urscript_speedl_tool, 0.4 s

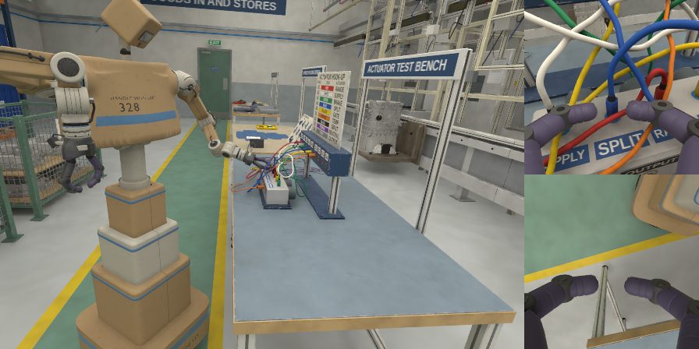R -458 310 720, -1 100 0, 23 0 97, 22, tips 0 -20 130, 0 19 131. L 68 426 1414, 95 30 -12, -13 3 -99, 25, tips 0 21 130, 0 -21 130. Base. Camera 550, 2 32 95, 100 -5 0

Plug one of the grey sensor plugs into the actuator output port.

speedl(in_tool([0.001, 0.000, 0.000, 0.00, 0.00, 0.00]), a=5) # right
rq_move(210) # right
set_thumb([0.000, 0.000, 0.000]) # right
set_index([0.000, 0.000, 0.000]) # right
speedl(in_tool([0.026, 0.030, -0.078, -0.25, -0.26, 1.07]), a=5) # left
rq_move(210) # left
set_thumb([0.000, -0.003, 0.001]) # left
set_index([0.000, 0.003, 0.000]) # left
set_base([0.000, 0.000, 0.000])
